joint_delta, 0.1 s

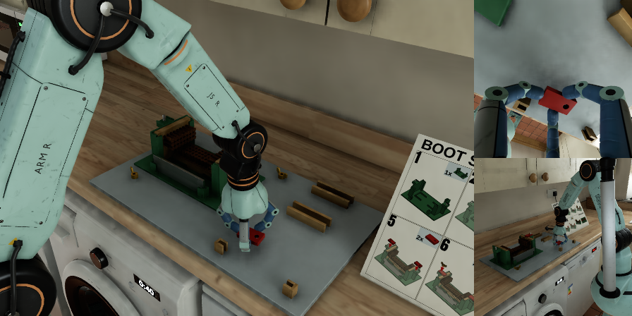R joints 10 15 121 3 29 72, 414 -74 40, 12 -2 -99, 9 -100 3, 33, tips 0 -24 132, 22 12 132, -21 12 132. Torso joints 280. Base. Camera -124 -482 658, 65 54 -53, 64 -77 2

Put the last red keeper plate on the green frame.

R469428560556397344485t500502499i497499498m505498498
